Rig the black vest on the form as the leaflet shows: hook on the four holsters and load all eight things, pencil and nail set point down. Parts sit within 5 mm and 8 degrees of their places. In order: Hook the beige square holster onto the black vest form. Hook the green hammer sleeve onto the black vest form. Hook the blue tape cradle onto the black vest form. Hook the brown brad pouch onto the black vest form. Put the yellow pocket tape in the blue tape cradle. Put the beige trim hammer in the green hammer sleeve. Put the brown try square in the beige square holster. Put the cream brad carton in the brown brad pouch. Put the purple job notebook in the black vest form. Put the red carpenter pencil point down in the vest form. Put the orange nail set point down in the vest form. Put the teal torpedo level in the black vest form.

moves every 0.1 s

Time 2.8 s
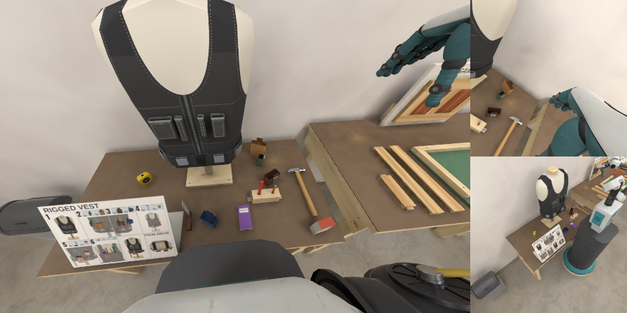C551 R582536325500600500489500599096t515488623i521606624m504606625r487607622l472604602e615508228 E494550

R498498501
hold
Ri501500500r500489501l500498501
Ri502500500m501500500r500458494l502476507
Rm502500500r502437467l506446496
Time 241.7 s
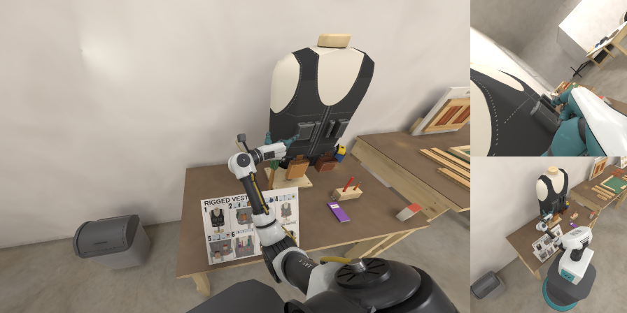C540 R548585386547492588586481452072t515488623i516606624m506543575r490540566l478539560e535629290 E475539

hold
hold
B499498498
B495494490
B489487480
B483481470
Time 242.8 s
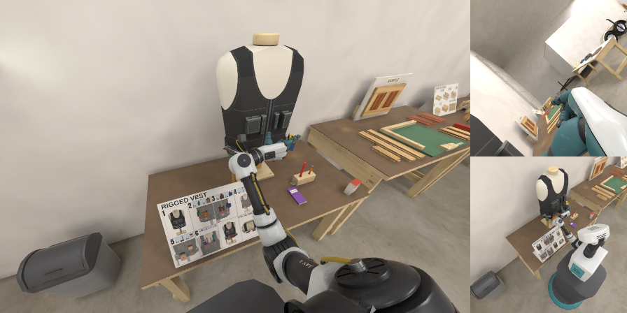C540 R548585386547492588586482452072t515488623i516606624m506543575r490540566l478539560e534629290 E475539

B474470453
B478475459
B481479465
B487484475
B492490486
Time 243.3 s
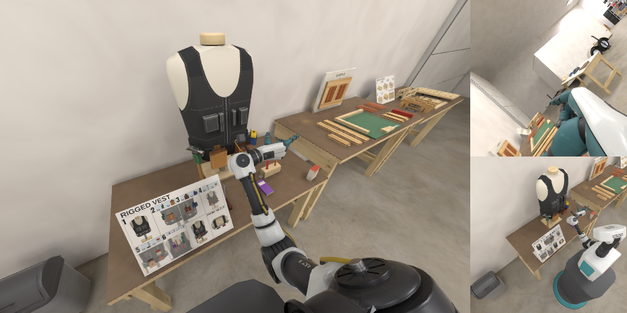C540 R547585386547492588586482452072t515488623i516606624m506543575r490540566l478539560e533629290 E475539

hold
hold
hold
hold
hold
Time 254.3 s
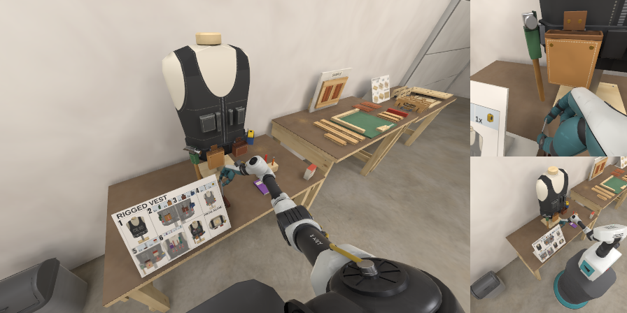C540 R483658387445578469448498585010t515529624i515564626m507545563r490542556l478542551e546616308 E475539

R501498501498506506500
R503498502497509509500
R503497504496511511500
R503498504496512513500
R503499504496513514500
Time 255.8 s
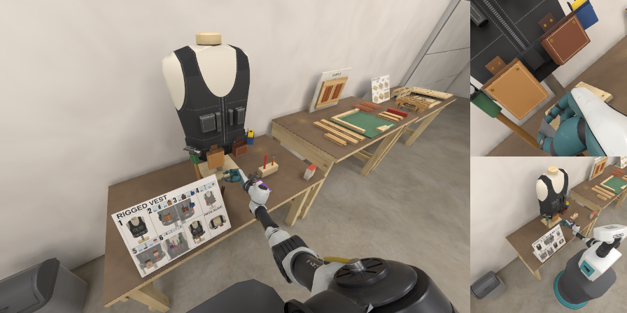C540 R486656397404519518518494598010t515529624i515564626m507545563r490542556l478542551e542629290 E475539

R501495502502515511500
R501495502502514510500
R501494502503513509500
R500494502503513508500
R500493502502511507500
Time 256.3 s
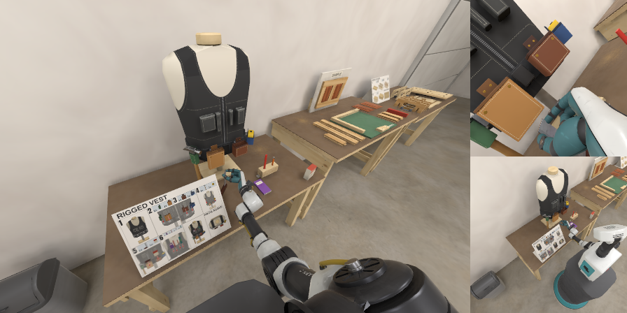C540 R488654399409503542541496591010t515529624i515564626m507545563r490542556l478542551e535632283 E475539

R500492501502510506500
R500491501503509505500
R500492501503509505500
R500491502503508504500
R500491501503508504500
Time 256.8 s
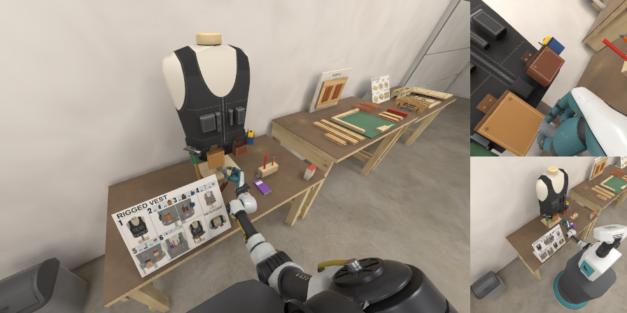C540 R488650401417493555555496583010t515529624i515564626m507545563r490542556l478542551e531633280 E475539

R500490501503508503500
R500490500502508502500
R500489500502508502500
R500488500502508501500
R500487500501508501500
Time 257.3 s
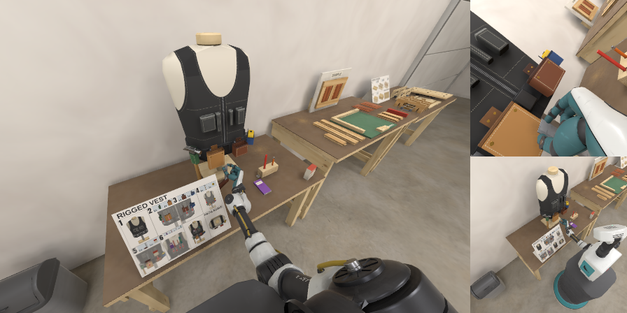C540 R489645402426487566567495574010t515529624i515564626m507545563r490542556l478542551e530633279 E475539

R499487499500509500500
R499486499499509499500t503510498r500501499
R498484498498509498500
R499482498497509497500
R498482498496509497500
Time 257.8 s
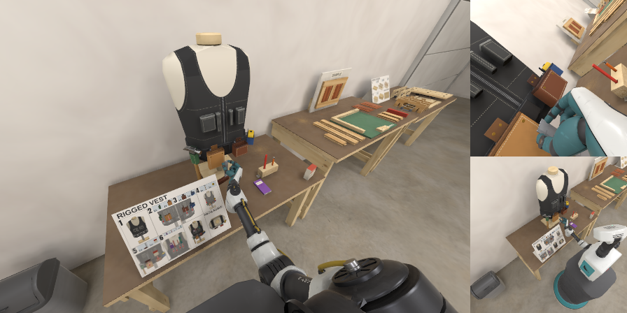C540 R489638403438491578579496562010t516529624i515563625m507545563r490543556l478542551e532634278 E475539

R498481498494509496500
R498479498493509496500
R498477498491508495500
R498475498489507494500
R499472498486506493500
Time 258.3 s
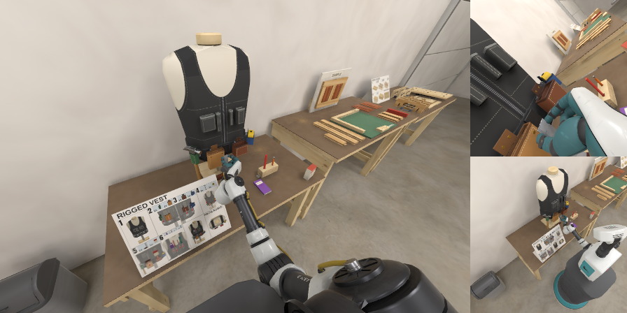C540 R489628402451510587587498550010t516529624i515563625m507545563r490543556l478542551e531633279 E475539

R499470498485505492500
R498470498484504491500
R498469499483503491500t501511497
R498469499482501491500
R498469499483500491500
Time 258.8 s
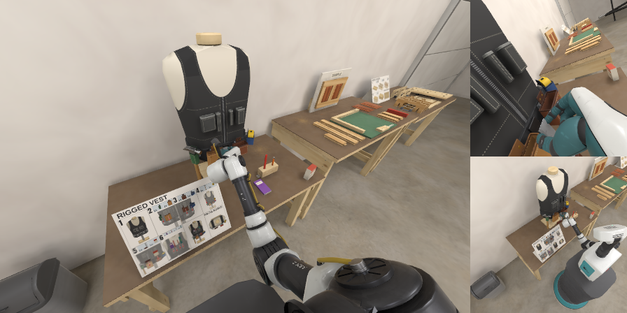C540 R489614402460543581589498546010t516529624i515563626m507545563r490543556l478542551e528629289 E475539

R498468499483499491500
R498467499483499490500
R498467500483498490500
R498466501483497491500
R497464504483497491500
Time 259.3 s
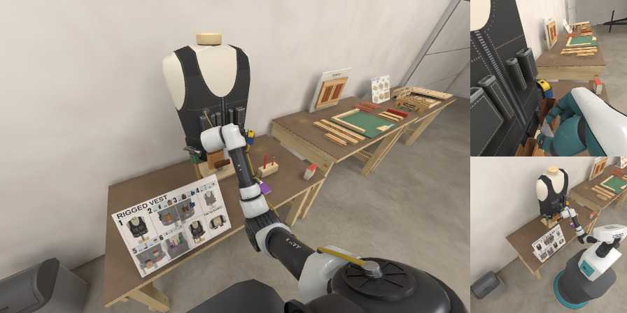C540 R489599402467571562587497549010t516529624i515564626m507545563r490543556l478542551e522616305 E475539

R495463506484498491500
R491464511490499495500
R488468515498500499500
R490480513503502502500
R493491509505502503500
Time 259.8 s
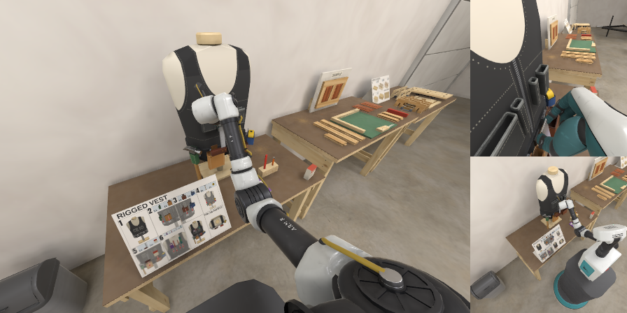C540 R484586408470578555587498549010t516529624i515564626m507545563r490543556l478542551e514599316 E475539

R496497503504501502500t500510497
hold
hold
hold
R498498501500500501500
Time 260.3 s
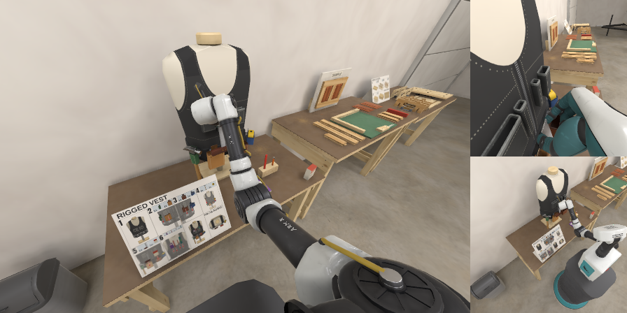C540 R484586409470576557587498549010t515529624i515563626m507545563r490543556l478542551e514600316 E475539

R497498503
R496498504
R496499504
R496499503
R497499503500500501500
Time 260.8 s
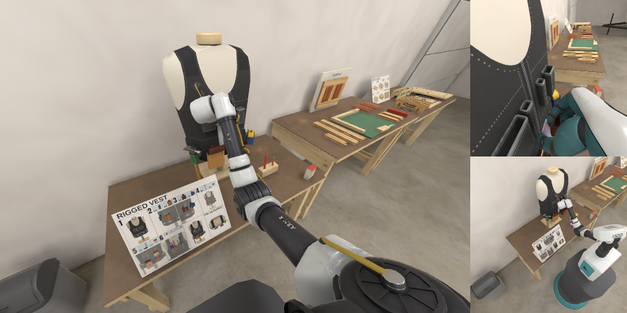C540 R482586412469576557587499549010t515529624i515563626m507545563r490543556l478542551e513598317 E475539

R497499503
R497500503
hold
hold
hold
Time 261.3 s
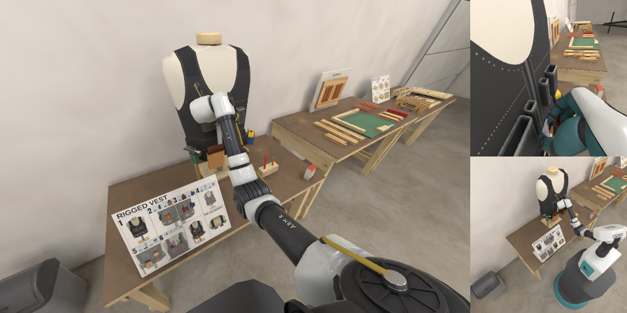C540 R481587413468576557587500549010t515529624i515563626m507545563r490543556l478542551e513596318 E475539

hold
hold
hold
hold
hold
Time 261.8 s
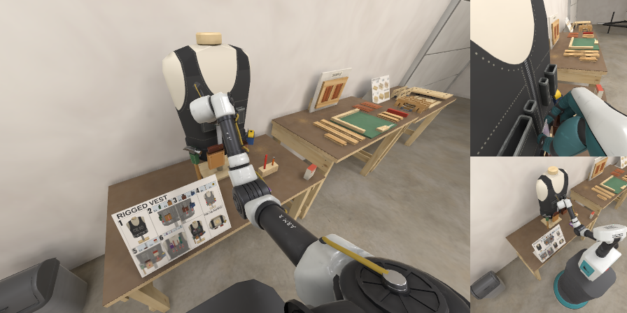C540 R481587413468576557587500549010t515529624i515563626m507545563r490543556l478542551e513597318 E475539

hold
hold
hold
R499498499501500501500
R499499499
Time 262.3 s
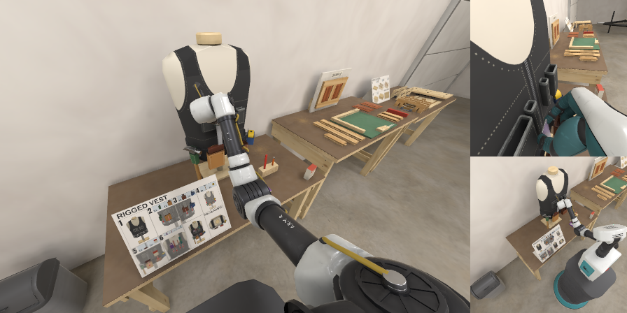C540 R481587413468575557587500549010t515529624i515563626m507545563r490543556l478542551e513597318 E475539

R500500498502500501500
R500499498502500502500
R499498498502500502500
R499498499t502511497
R499499498501500500500
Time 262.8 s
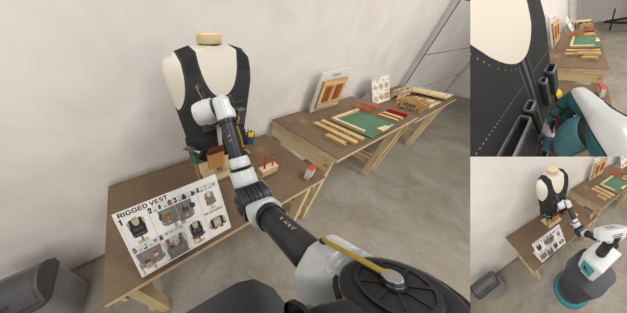C540 R481587414466573559587501549010t515529624i515563626m507545563r490543556l478542551e514598317 E475539

hold
hold
hold
hold
R500499499
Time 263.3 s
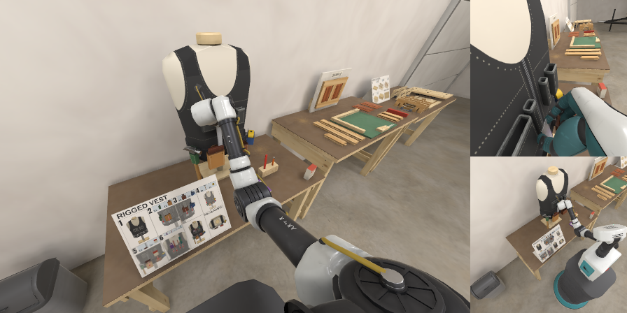C540 R481587413466573559587500549010t515529624i515564626m507545563r490543556l478542551e514599317 E475539

R500501499
R500502499
R500501498
R499501498
R499501498
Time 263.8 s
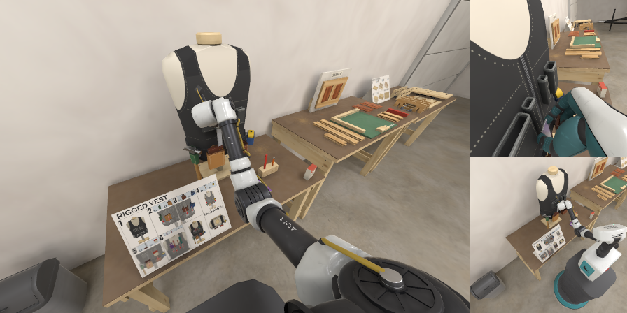C540 R481589414466573559587500549010t515529624i515564626m507545563r490543556l478542551e514599316 E475539

R499502498
R499502499
R499502499
R500503498
R500503498
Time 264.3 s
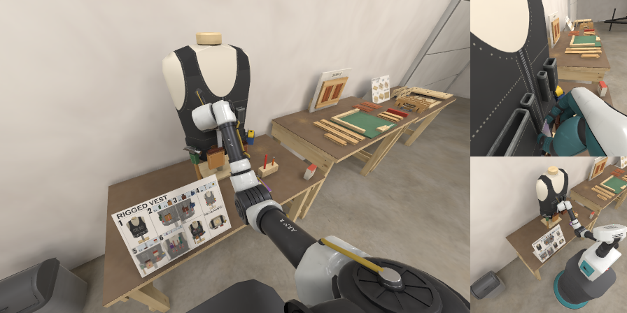C540 R481592414466573559587500549010t515529624i515564626m507545563r490543556l478542551e514601316 E475539

R500502498
hold
R499499498
hold
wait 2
R500504499
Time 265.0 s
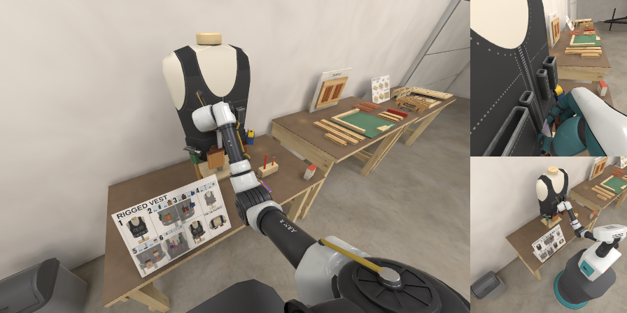C540 R481593414466573559587500549010t515529624i515564626m507545563r490543556l478542551e514601315 E475539

R500511499
R500516499
R499515499
R499516498
R499516498
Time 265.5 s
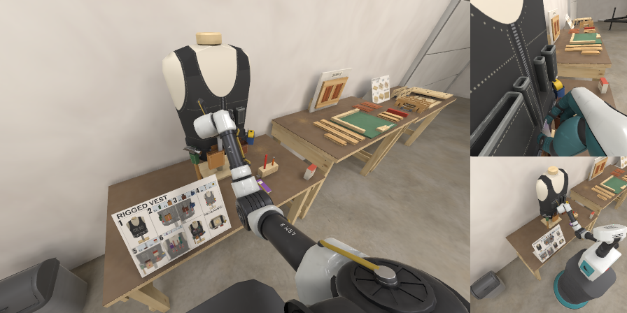C540 R481601414466573559587500549010t515529624i515564626m507545563r490543556l478542551e515605313 E475539

R499517499
R499517499
R499515499
R500514499
R500512499
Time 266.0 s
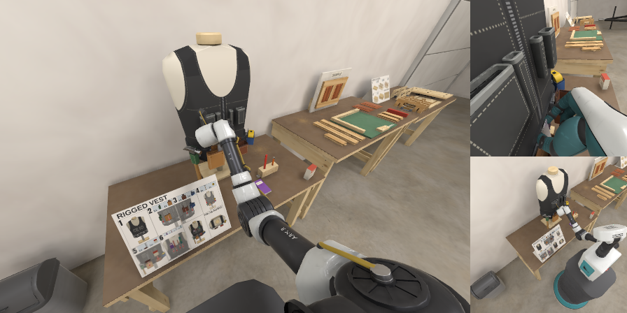C540 R481610414466573559587500549010t515529624i515564626m507545563r490543556l478542551e516608310 E475539

R500508498
R499506498
R499505498
hold
hold
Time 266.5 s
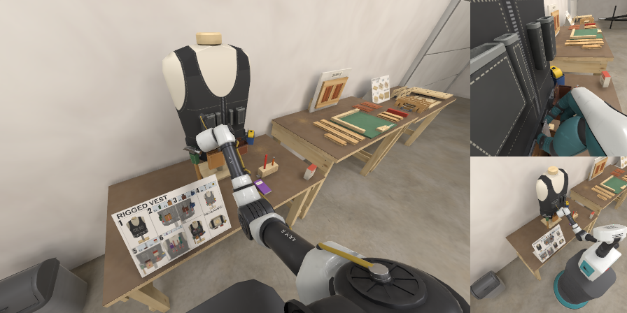C540 R481615414466573559587500549010t515529624i515564626m507545563r490543556l478542551e517610309 E475539

hold
R500498499t501505499i501495499
Rt501500500i500499500
Rt500498500i500502500
Rt500496500i500504500
Rt500492500i500510500m500500502r500499502l500499501
Ri500508500m500498506r500496503l501497503
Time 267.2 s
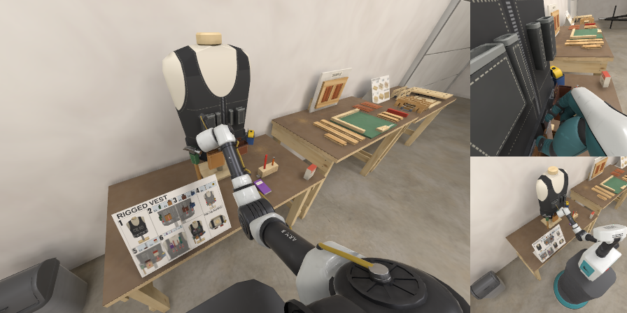C540 R481615414466573559587500549018t516524624i515569626m507545563r490543556l478542551e517610310 E475539

Rm500498507r500499505l500499504
Rt499499500i500501500m500499507r500499504l500499503
Rm500500505r500501505l500501504
Rm500500504l501499504
Rr500500503l501499504
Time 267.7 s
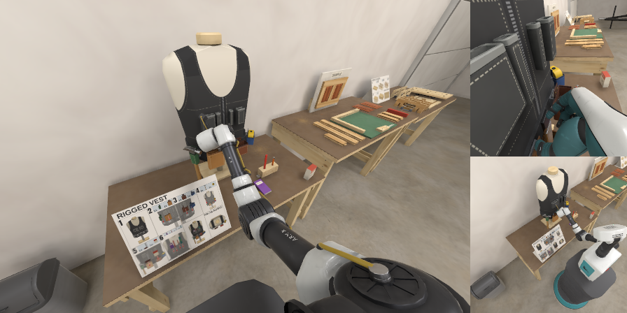C540 R481615414466573559587500549023t515520624i515574626m507543573r490541563l478540557e517610310 E475539

R499498498
Rr500499502
R500497498
R501495496
R503492492
R504489490
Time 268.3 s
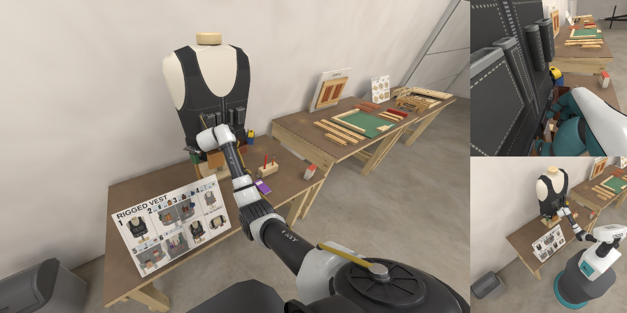C540 R481613413466573559587500549023t515520624i515574626m507543574r490540566l479539560e517610309 E475539

R504486489
R504486488500500501500
R505486488
R504489491
hold
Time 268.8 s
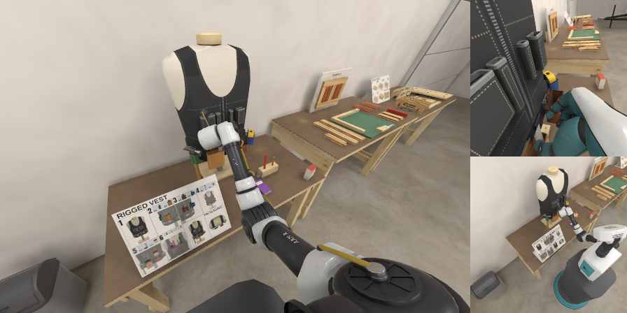C540 R484607408466573559587501549023t515520624i515574626m507543574r490540566l479539560e519612308 E475539

hold
hold
Rt500499500i500501500m500500501
Rt500492501i501509501m499501509
Rt500481501i502520501m498514534
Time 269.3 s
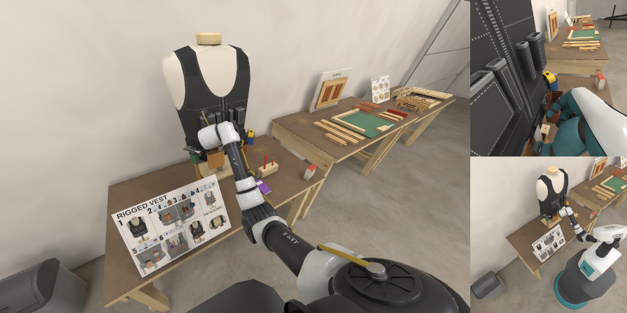C540 R484607408466573559587501549031t515515625i516580627m506543581r490540566l479539560e519612308 E475539

Rt500473499i505525499m499537546
R499498498t500476498i507520498m499557537
Ri506512498m501542516
Rm501525502
Rm501511499
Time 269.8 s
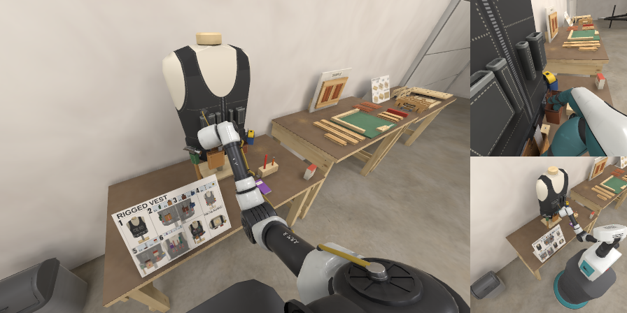C540 R484607408466573559587501549096t515488623i523605625m506602626r490540566l479539560e519612308 E475539

hold
hold
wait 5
R503503496504499498500
R508508493507499495500
R512515489511498492500
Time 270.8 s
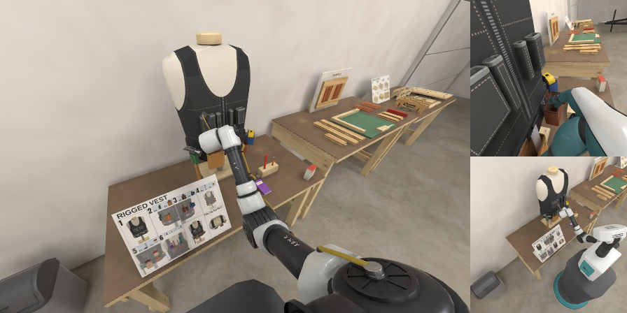C540 R486609407467571562587496550096t515488623i523604625m506606625r490540566l479539560e520616305 E475539

R514517488513497491500
R516520486514496489500
R518520485515496488500
R518520485515495488500
R518519485514495488500
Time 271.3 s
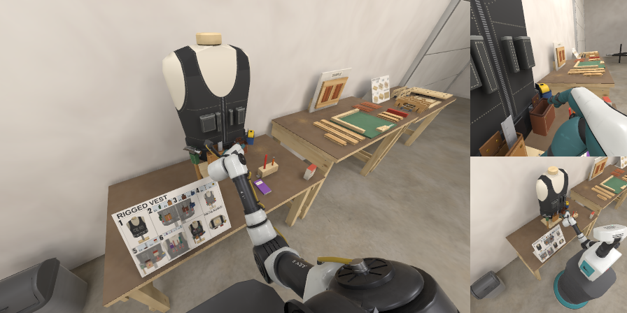C540 R495619401475559577579467551096t515488623i523604625m506606625r490540566l479539560e530629288 E475539

R518519485514495487500
R517518485513494487500
R518518485513494486500
R518517485513493486500
R517516485512492487500
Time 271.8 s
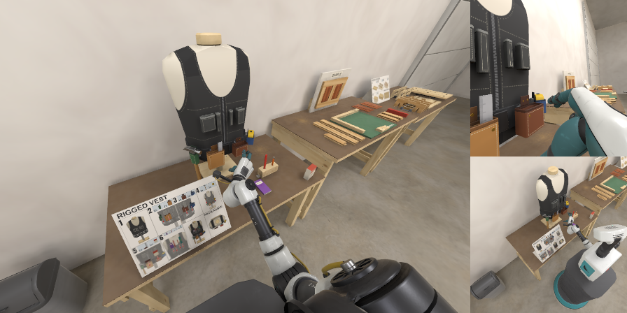C540 R505629395478545587562437548096t515488623i523604625m506606625r490540566l479539560e543636273 E475539

R518515485511492487500
R518514485509491486500
R518513485509490485500
R519512485508490485500
R519512485507490486500
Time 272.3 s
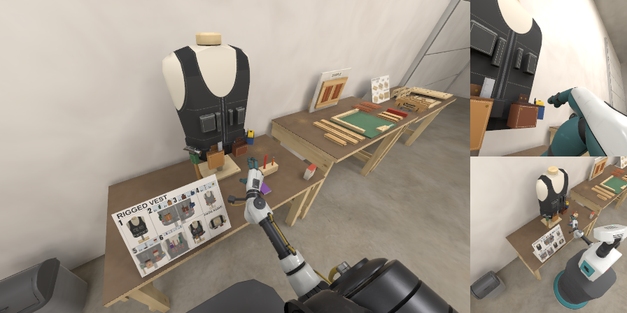C540 R514637387473536589535417544096t515488623i523604625m506606625r490540566l479539560e558636263 E475539

R519510485506489486500
R519510485505489485500
R519508485504489484500
R520508485504489484500
R520507485503490485500
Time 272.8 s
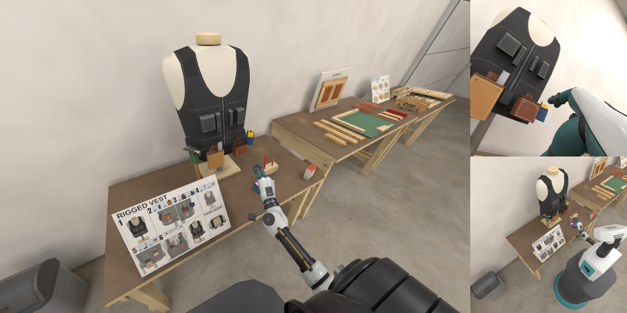C540 R525642380465537586502408540096t515488623i523604625m506606625r490540566l479539560e572632256 E475539

R519506485502490485500
R519504486501490485500
R518504486501489485500
R517504485502488486500
R517505485502487486500
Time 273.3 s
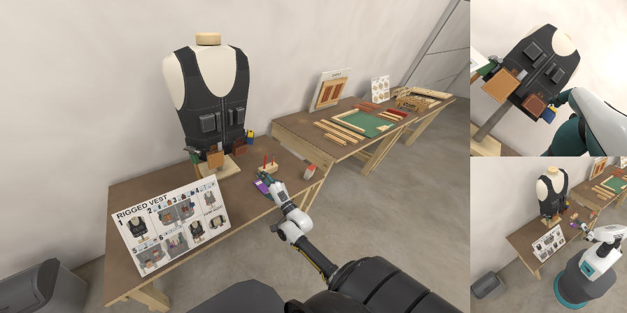C540 R535646372459545580469411534096t515488623i523604625m506606625r490540566l479539560e586624253 E475539

R516504486502486487500
R515503488501485488500
R514503489500484489500
R513504489500484489500
R512504489500483489500
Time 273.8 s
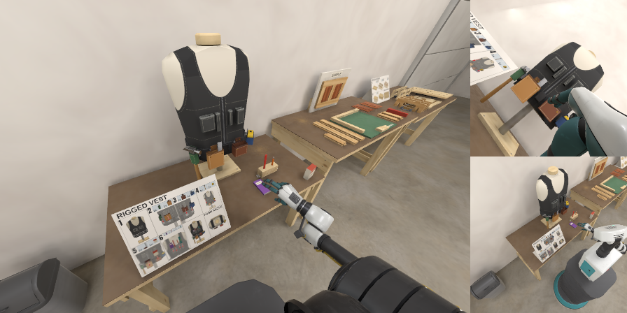C540 R543649365450553568443421520096t515488623i523604625m506606625r490540566l479539560e599613258 E475539

R511503490500483490500
R511502491499483490500
R511501491498483491500
R511501491498484491500
R509501492498485492500
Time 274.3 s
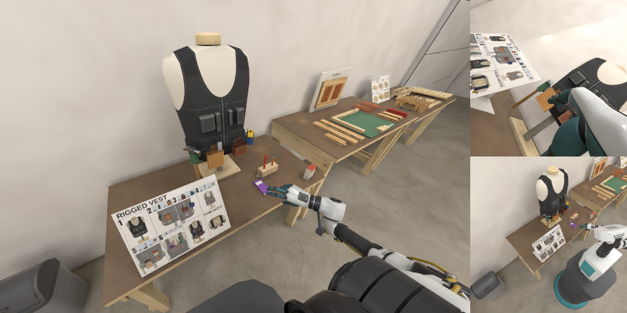C540 R549652359442564551426432501096t515488623i523604625m506606625r490540566l479539560e604606266 E475539

R507500493498487493500
R506500494498490495500
R503499497499495497500
hold
hold
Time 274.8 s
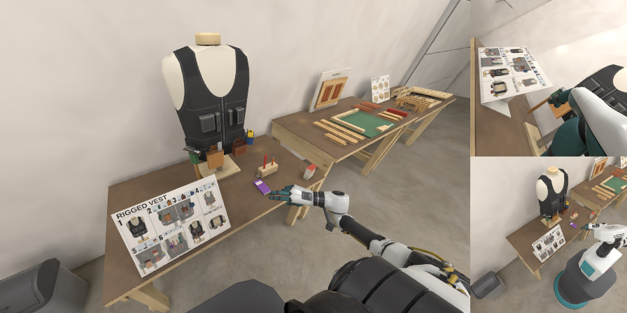C540 R552653356441570541422438492096t515488623i523604625m506606625r490540566l479539560e604604270 E475539

hold
hold
R498498500
R497498501
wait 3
B500498500
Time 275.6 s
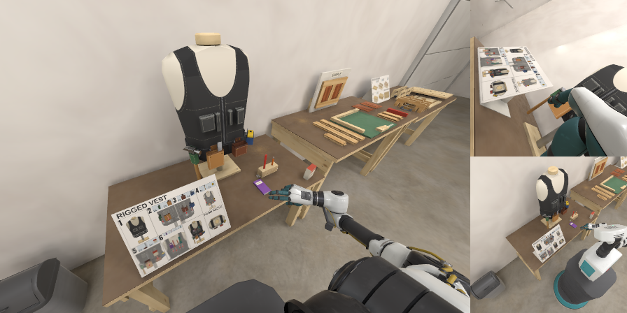C540 R551653357441569541422438492096t515488623i523604625m506606625r490540566l479539560e604604270 E475539

B502493501
R500499500 B505486502
B507478503
B509471504
B511464506
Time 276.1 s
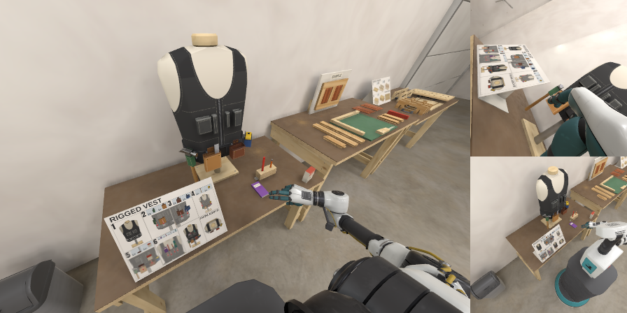C540 R552652357441569541422438492096t515488623i523604625m506606625r490540566l479539560e605605272 E475539

B513459506
B514455507
B515451507
B516447508
B517445508
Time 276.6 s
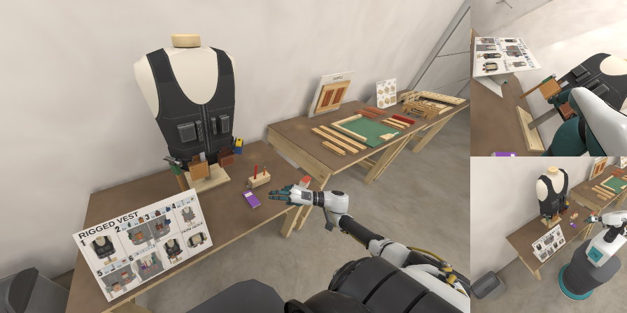C540 R552653357441569541422438492096t515488623i523604625m506606625r490540566l479539560e604604271 E475539

B518444509
B518444509
B517445508
B516447508
B516450508
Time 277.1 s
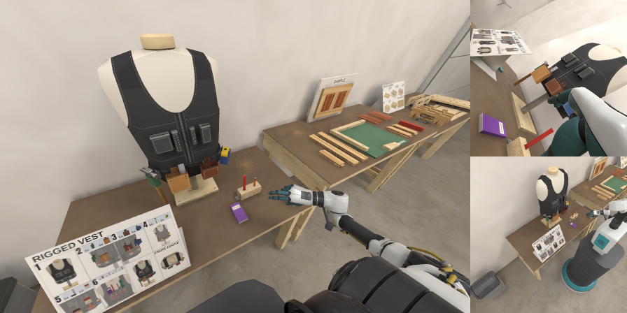C540 R551653356441570541422438492096t515488623i523604625m506606625r490540566l479539560e604604270 E475539

B514454507
B513458506
B511465505
B509471504
B507477503
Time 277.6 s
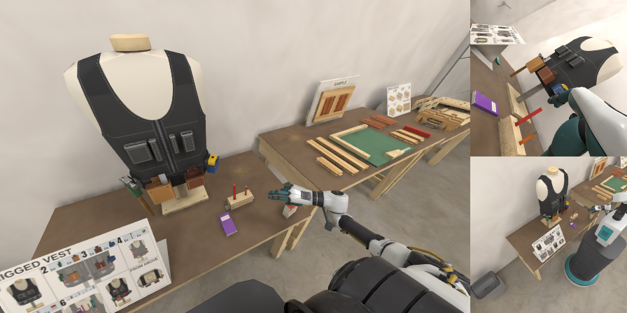C540 R551653356441570541422438492096t515488623i523604625m506606625r490540566l479539560e603604269 E475539

B505485502
B502492501
hold
hold
hold
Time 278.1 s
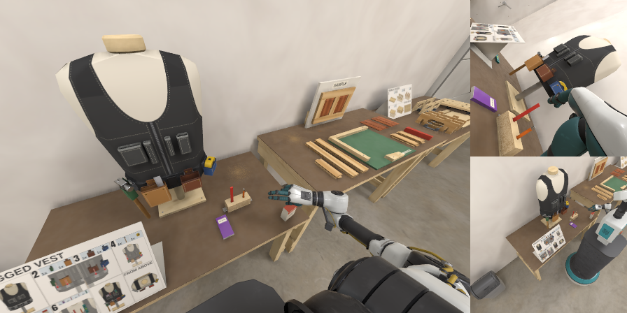C540 R551653356441570541422438492096t515488623i523604625m506606625r490540566l479539560e604604270 E475539

hold
hold
R504502500502499498500t500503501i500499500m500497500
R509504499505497495500
R515506498507496491500
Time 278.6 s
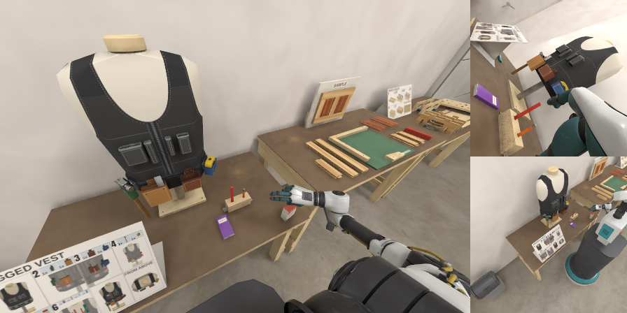C540 R553654356442570542420441489096t515490624i523600626m506604625r490540566l479539560e604604271 E475539

R519508497509494489500
R522511497510493488500
R523512498510493488500
R523511498510493488500
R523511497510492488500
